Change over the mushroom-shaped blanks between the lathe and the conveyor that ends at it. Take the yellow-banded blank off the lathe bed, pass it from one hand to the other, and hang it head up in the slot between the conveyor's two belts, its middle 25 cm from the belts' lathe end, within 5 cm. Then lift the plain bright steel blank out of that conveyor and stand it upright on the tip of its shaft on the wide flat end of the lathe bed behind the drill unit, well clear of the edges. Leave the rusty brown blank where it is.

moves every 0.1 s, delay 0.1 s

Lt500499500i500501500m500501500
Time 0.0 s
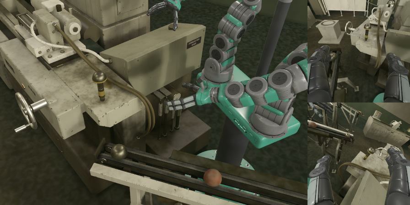C543 R513676589453535419414459531126t500425646i512574647m488574647e606634641 L527697472416537540545505589126t500575645i512426647m488426647e640639443

L498501503t500494500i500506500m500506500e493494506
L494503508500500499500t500488500i500512500m500512500e482484515
L491505512501500499500t500488500i500512500m500512500e470477526
L488506514501500499500t500490500i500511500m500511500e463476534
L487506514501500499500t500493500i500511500m500511500e459479540
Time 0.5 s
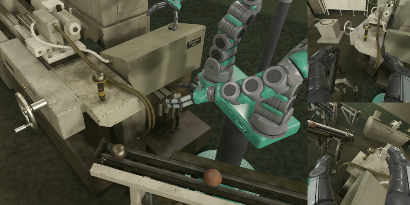C543 R512676589453535419415459531126t500425646i512574647m488574647e606634641 L524698475417538540545503589108t500563646i512438647m488438647e633633449

L486505515t500495500i500511500m500511500e461485539
L483507518501501499500t500495500i500511500m500511500e467494527
L476511527501500497500t500494500i500511500m500511500e472503509
L470515535502500497500t500493500i500511500m500511500e472510497
L468516538502500497500t500492500i500511500m500511500e469512495
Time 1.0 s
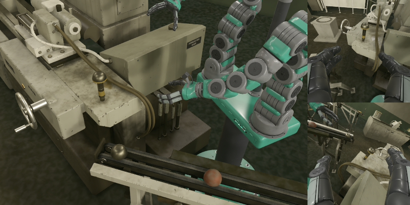C543 R512676589453535419415459531126t500425646i512574647m488574647e606634641 L514703486418540541545500589084t500555646i512454647m488454647e614627465

L468517539502500496500t500491500i500505500m500505500e465512501
L468518539502500496500t500491500i500505500m500505500e461510510
L467517538502499497500t500491500i500503500m500503500
L465517536502498498500t500492500i500503500m500503500
L464518535503497500500t500497499i500506499m500506499
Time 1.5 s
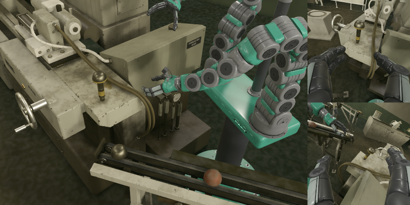C543 R512676589453535419415459531126t500425646i512574647m488574647e606634641 L497712507421543543545494589062t500542646i512462647m488462647e594633468

L464519533504496502500i500501500m500501500
L463522529505495503500t500497500i500502500m500502500
L461523527507494506500t500497500i500498500m500498500
L460524524507493508500i500499500m500499500
L460524520507492509500e458539537
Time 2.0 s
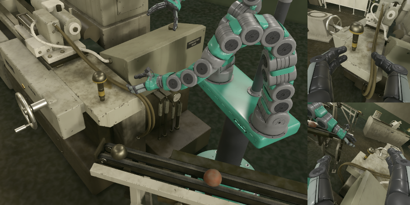C543 R512676589453535419415459531126t500425646i512574647m488574647e606634641 L476723523416536541539488591055t500537646i512465647m488465647e571642490

L463522516507491510500e462539527
L470518512507492509500e468536514
L478516508505494507500e474530502
L485509504504496505500e483521493
L492507500502497503500e489514491
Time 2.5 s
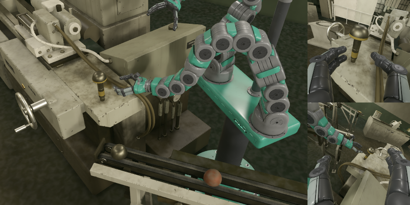C543 R512676589453535419415459532126t500425646i512574647m488574647e606634641 L461731530408520534531484594055t500537645i512464647m488464647e553660502

L497503499e495507494
hold
hold
L497501501501499501500t500498500i500502500m500502500
L492502502501499502500t500499500i500501500m500501500
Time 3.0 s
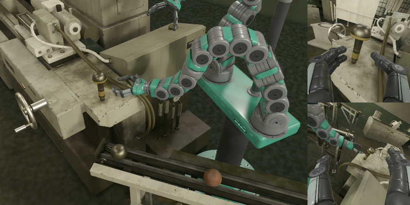C543 R512676589453535419415459531126t500425646i512574647m488574647e606634641 L459733531407517532529483594055t500537645i512464647m488464647e550664500

L484504505501499504500t500491499i500507499m500507499e486515498
L478505507502499505500t500498500i500502500m500502500e481521496
L474506509502499506500t500493499i500505499m500505499e479525493
L472504509502499505500t500484496i500513498m500513498e480525490
L473503508501499503500t500500501i500501500m500501500e484521491
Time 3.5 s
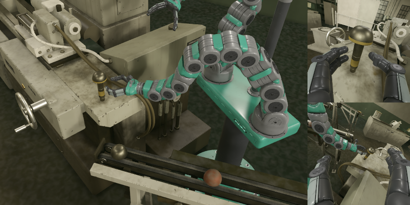C543 R512676589453535419415459532126t500425646i512574647m488574647e606634641 L448734534405509530529482594044t500531645i512469646m488469646e543672499

L476501507t500504501i500498501m500498501e488516493
L481499506500500501500e492512494
L485499504e495510495
L489499503e497507496
L494500502e499505497
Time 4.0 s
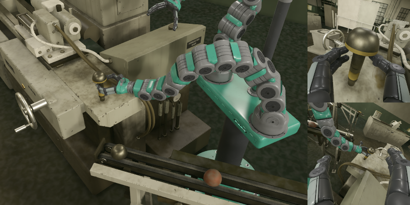C543 R512676589453535419415459531126t500425646i512574647m488574647e606634641 L437735537405507530528482594045t500531645i512470647m488470647e537680495

Le500503498
hold
L500500500
hold
Lt500498500i500503500m500503500
Lt500492500i500509500m500509500
Lt500488500i500512500m500512500
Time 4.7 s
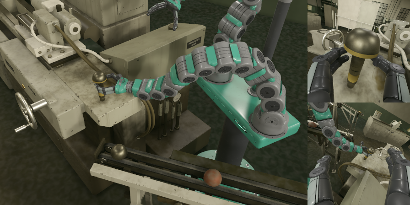C543 R512676589453535419415459531126t500425646i512574647m488574647e606634641 L437735538405507530528482594043t500531645i512470647m488470647e536681494

Lt500494500i500504500m500504500
Lt500497499i500503499m500503499
Lt500495498i500502499m500505498
Lt500493497i500505498m500507498
Li500504499
Lt500492498i500504499m500508498
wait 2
R498501497501498501500t500505500i500495500m500495500 L500496500
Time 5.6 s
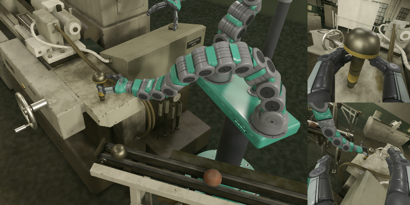C543 R512676589453535419415459531126t500425646i512574647m488574647e606634641 L436735538405507530528482594028t500524645i512480646m488477646e536681494

R495501493502496502500t500511500i500489500m500489500 L500491500e505497493
R491502487504493504500t500512500i500489500m500489500 L500482499e509494488
R488504482506490507500t500510499i500489499m500489499 L501471499e513490484
R486505479507488508500t500507500i500489500m500489500 L504458497501503501500e518483477
R485504478508487508500t500506500i500496500m500496500 L508452494501507501500
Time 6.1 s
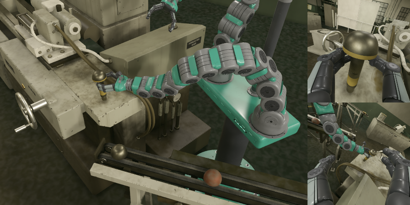C543 R509677584460537416414452520107t500437646i512561647m488561647e598633643 L437729538405507530528482594027t500522645i512479646m488477647e539680490

R484504477508487509500t500505500i500495500m500495500 L514460490501512501500
R485505476508487509500t500500501i500498500m500498500 L519470487501516502500
R485505477508487509500t500507501i500489500m500489500 L521483485501518502500
R485504478508487509500t500500499i500498500m500498500 L520489485500518501500
R485504478508487509500t500502499i500499500m500499500 L520494487500519501500
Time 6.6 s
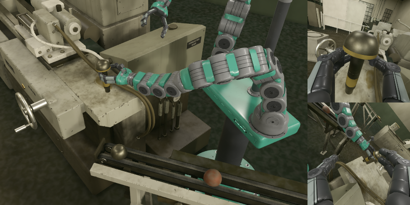C543 R501679572475545415421439491093t500443646i512553647m488553647e579631643 L444713533413504550548482586027t500522645i512479646m488476647e548672471

R486505478508487508500t500500499i500503500m500503500 L520496487501519501500
R486504479508487509500i500502500m500502500 L521498488501519500500
R486504478508487509500 L521498488501519500500
R486505477508487509500 L521498488501519500500
R485504478508487509500 L521498488502519500500
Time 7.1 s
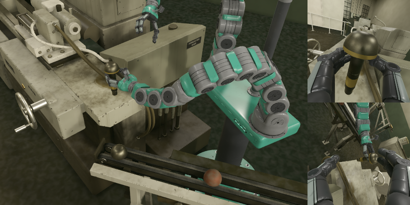C543 R494682560488556418437432463090t500446646i512552647m488552647e560627636 L455712527434503575573482566027t500522645i512479646m488476647e546667461

R485504479508486509500 L521498488502518501500
R486504478508486509500 L520497488501518501500
R486504478508487509500 L520496488501518500500
R486505477508487508500 L518496489501517500500
R485505477508487508500 L516498491501514500500
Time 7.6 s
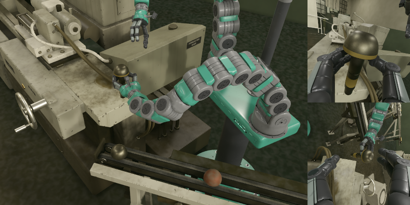C543 R486684549499567426461431439090t500446646i512552647m488552647e544623623 L467711521461501592591483539027t500522645i512479646m488476647e541668453

R485504477508487509500 L512498493501511500500
R486505476508487509500 L508496494501507501500
R485504476507487509500 L505496497501505500500
R486504477507487508500 L502497499
R486504478507488508500
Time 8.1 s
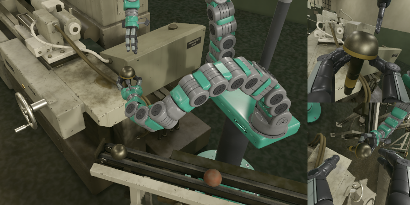C543 R478687537506578437489438422090t500446646i512552647m488552647e531620605 L473711518478500598596483522027t500522645i512479646m488476647e537671449

R488504481506490507500
R492504484505492506500
R494501489503495504500
R496501493502497502500
R498501497501499501500
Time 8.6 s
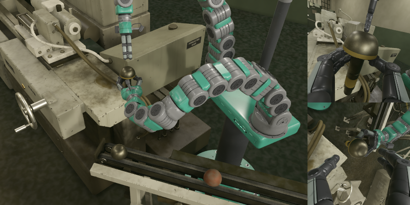C543 R472689528507584447509446416090t500446646i512552647m488552647e524620591 L473711518479500598596482521027t500522645i512479646m488476647e537671448

hold
hold
R500505499499500501500
R500510496497500501500
R500518492496500501500
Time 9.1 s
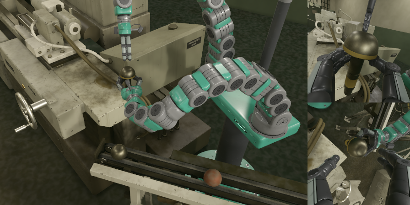C543 R472690527507585447511447416090t500446646i512552647m488552647e524620590 L473711518479500598596482521027t500522645i512479646m488476647e537671448

R500524488495500501500
R501527485496500501500
R502525484
R501520486499501500500
R502516489
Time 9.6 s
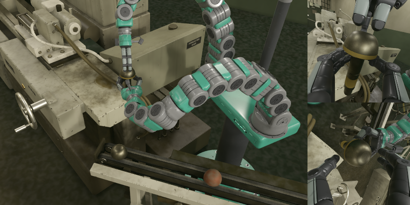C543 R472702520506581442512442420090t500446646i512552647m488552647e521626591 L473711518479500598596482521027t500522645i512479646m488476647e537671448

R501511492
R501507495
hold
hold
R500500500
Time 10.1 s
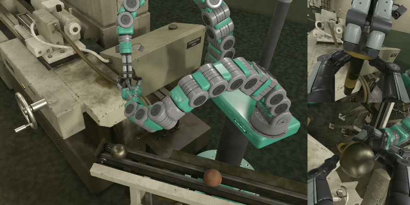C543 R472707517506581441511441420090t500446646i512552647m488552647e519628589 L473711518479500598596482521027t500522645i512479646m488476647e537671448

hold
Rt500504500i500498500m500498500
Rt500509500i500492500m500492500
Rt500513500i500489500m500489500
Rt500510500i500489500m500489500
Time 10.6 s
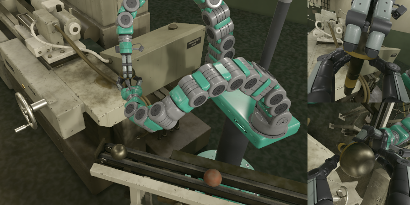C543 R472707517505581441511441420088t500447646i512552647m488552647e519628589 L473711518479500598596482521027t500522645i512479646m488476647e537671448

Ri500489500m500489500
Rt500504500i500488500m500488500
Rt500504500i500488500m500488500
Rt500508500i500488500m500488500
Rt500508500i500501500m500500499
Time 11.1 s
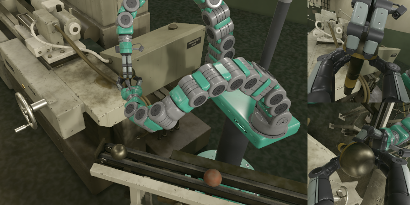C543 R472707517505581441511441420058t500460646i512535647m488534647e519628589 L473711518479500598596482521027t500522645i512479646m488476647e537671448

Rt500511498i500492498m500492498
Rt500522495i500483495m500483495
Rt500530491i500473492m500474493
hold
Rt500530490i500472492m500473492
Rt500529491
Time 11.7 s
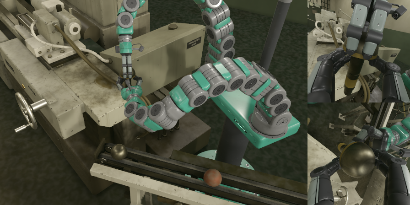C543 R472707517505581441511441420052t500465645i512534647m488532646e519629589 L473711518479500598596482521027t500522645i512479646m488476647e537671448

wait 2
L500502500t500497499i500502500m500504499
L500505500t500499500i500501500m500501500
L500507500t500501500i500499500m500499500
L500507500t500501500i500498500m500498500
Rt500531491i500474492m500476493 L500507500t500502500i500497500m500497500
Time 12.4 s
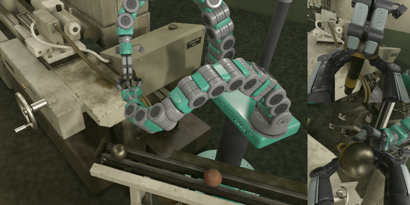C543 R472708516506581441511441420052t500463645i512532647m488531647e519629589 L473713517478500598596482521029t500524645i512479646m488475647e536672448

L500507500500500500500t500502500i500496500m500497500
L500505500t500509500i500491501m500492500
Lt500510500i500491501
L501501501t500507500
Lt500503500i500496500
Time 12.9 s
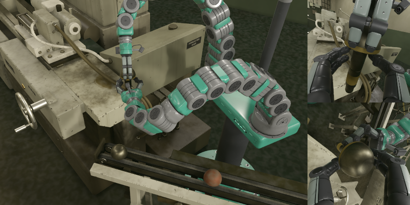C543 R472708516506581441511441420052t500463645i512532647m488531647e519629589 L473715517478499598596482521046t500532645i512470647m488468647e536674448

hold
hold
L501500494t500505500i500494500m500496500
L503500486t500511500i500489500m500490500
R501495499500501500500 L506500472t500516500i500484500m500485500
R502496496500502500500e506494494 L509500461t500518500i500482500m500482500
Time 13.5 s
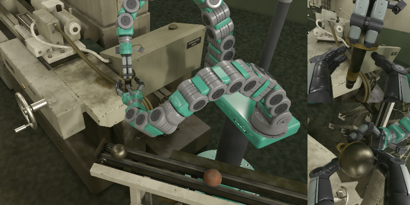C543 R472708516505581441511441420052t500463645i512532647m488531647e519629589 L474715514478500598596482521061t500540646i512462647m488461647e536674446

R504496492501505500500e510492491 L513499454500499500500t500517500i500483500m500483500
R505495488501508500500e513491490 L515498451500498500500t500511500
R509494482500510500500 L518497450499496499500m500494499
R512495479501512499500 L521497451498494498500
R513494475501516499500 L525495453498492498500
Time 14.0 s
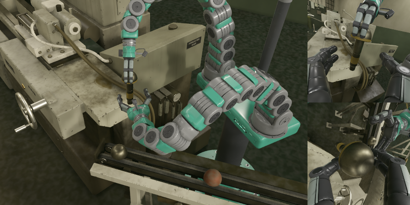C543 R474708510499581441502441419052t500463645i512532647m488530647e524627584 L480715491475500597595482525098t500558646i512443647m488443647e545674430

R514494472501518499500 L528494455498490498500
R516495470501519499500 L529493455498489497500e545479477
R515495470500519499500 L530492456497489497500e546478480
R514494470500519499500 L530493456497489496500
R515495471501519499500 L530492457497488496500
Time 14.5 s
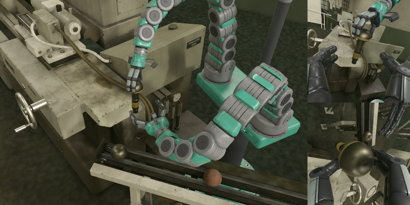C543 R481708493480581445473442423052t500463645i512532647m488530647e538622568 L495711464455506589587479545099t500559646i512442647m488442647e568665416

R515494470501520499500 L529492456497488497500
R515494470501520499500 L529492456497488497500
R514494470500519499500 L530492456497488497500
R514494471500519500500 L530492456497488496500
R514494471500519499500 L529493457497487496500
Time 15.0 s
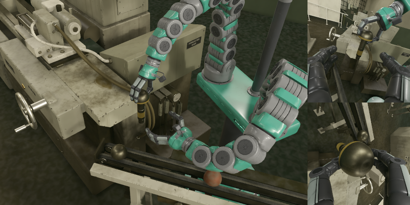C543 R488708477464582456447443437052t500463645i512532647m488530647e558622543 L511707440436513576573477565099t500559646i512442647m488442647e595656408

R514495471501519499500 L529493457497487497500e541485497
R513494470500519499500 L530492457497488497500
R514495470500519499500 L530493456497488496500
R514495469500519499500 L529492456497487496500
R514496470500519499500 L528493456497487497500
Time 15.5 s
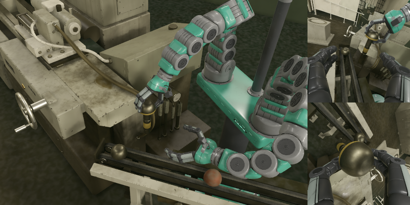C543 R495708462452584473427445459052t500463645i512532647m488530647e577633520 L526704417422521559554476581099t500559646i512442647m488442647e617649406

R513497470500519499500 L528493458497488497500
R512496471500518499500e488511481 L528493459497488497500
R510495474499515499500e481504485 L524493464498489497500
R507493477499513499500e477502487 L520495470498491498500
R506493480499512499500e474504487 L518495474498492498500
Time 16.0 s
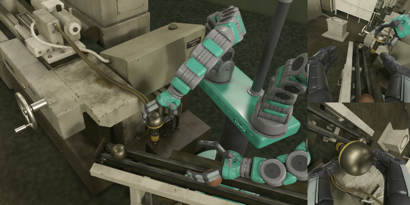C543 R502709447447584490418446483052t500462645i512532647m488530647e576644507 L539700395413528540534478591099t500559646i512442647m488442647e634645406

R505494481499511499500e474506486 L518495475499492498500
R504496483499510499500e475509485 L516496476499493498500
R503497484499510499500e476511483 L516496476498493498500
R503498484499510500500e480513480 L516496476498493498500
R502505485499509500500e487514479 L520495470498491498500
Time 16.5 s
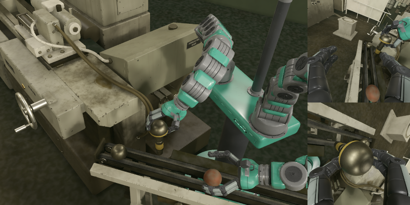C543 R506710437447585500415447499052t500462645i512532647m488530647e564650498 L548698382409532527521480596099t500559646i512442647m488442647e641642407

R501514487500508500500e494513479 L522494465498490498500
R501513491500505500500e500507485 L522494468498491498500
R501507497e504499494 L517495475498493498500
Re503495500 L511497483499495499500
R500496500 L506499491500497499500
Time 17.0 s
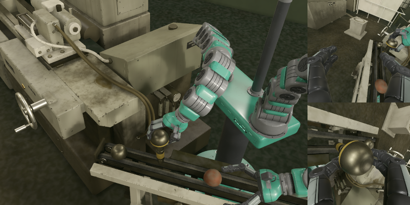C543 R507717432447584505416446507052t500462645i512532647m488530647e562656489 L558696366408536512506482598099t500559646i512442647m488442647e648641407

L503500496
hold
hold
hold
R501497501499500501500
R501500501499500502500
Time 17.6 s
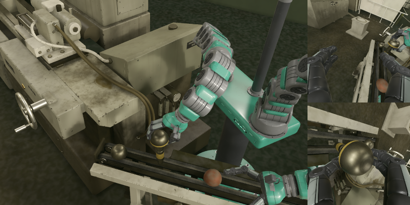C543 R506717432446584505416446507052t500462645i512532647m488530647e562656489 L559696364408537511504482598099t500559646i512442647m488442647e648640406

R502506501500501503500
R502512501500503504500
R503522500499505503500
R502528500499507501500
R502534500500508500500
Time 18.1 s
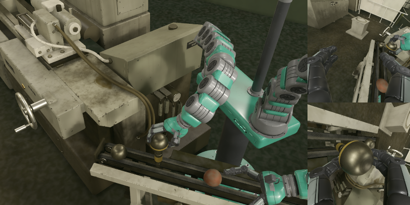C543 R506723433442581506419442510052t500462645i512532647m488530647e566659488 L559696364408537511504482598099t500559646i512442647m488442647e648640406

R501537500500509500500
R502537500500509499500
R502533500500508499500
R502529499
R502523499499502500500
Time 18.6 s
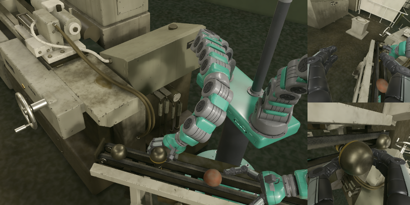C543 R507745433444581516422441523052t500462645i512532647m488530647e562674481 L559696364408537511504482598099t500559646i512442647m488442647e648640406

R501516500
R502513500
R501508500
R501503500
R501500500
